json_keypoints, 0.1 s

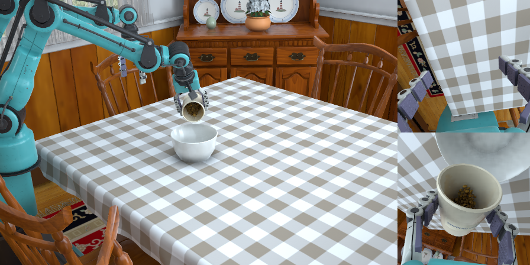R 603 -422 146, 40 23 -89, -75 64 -18, 74. L 571 -100 187, 0 0 -100, 0 -100 0, 116. Camera -432 -1638 775, 60 69 -41, 75 -66 -3
{"right": {"points": [555.1, -449.4, 252.7, 638.7, -451.9, 154.7, 567.8, -391.9, 138.0]}, "left": {"points": [571.4, -100.2, 306.6, 571.1, -168.0, 186.5, 571.1, -32.0, 186.7]}}

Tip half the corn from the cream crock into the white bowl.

{"right": {"points": [544.7, -460.7, 247.4, 631.6, -452.1, 154.8, 568.9, -396.8, 140.0]}, "left": {"points": [571.0, -100.0, 306.8, 571.0, -167.9, 186.7, 570.9, -31.9, 186.9]}}
